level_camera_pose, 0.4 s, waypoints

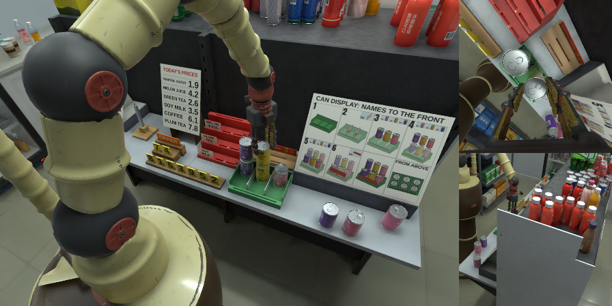R 82 642 696, 5 100 -2, 86 -4 51, 51. Base. Camera 1702, -4 69 72, 100 6 0
R521661424505600498586496551051 B500500500

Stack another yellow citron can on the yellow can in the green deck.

R521659425500600491587505550045
